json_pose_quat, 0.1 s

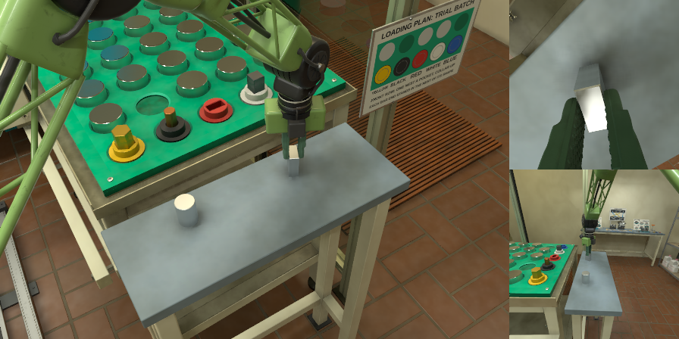R 898 -124 42, 0 0 -100, 59 -81 0, 19. Base. Camera 265 -464 755, 57 39 -72, 54 -84 -4
{"arm": {"position": [0.898, -0.124, 0.042], "rotation": [0.001, -0.951, -0.308, -0.001], "gripper": 0.019}, "base": [0.000, 0.000, 0.000]}

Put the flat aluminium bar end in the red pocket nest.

{"arm": {"position": [0.899, -0.123, 0.049], "rotation": [0.001, -0.954, -0.299, -0.001], "gripper": 0.000}}
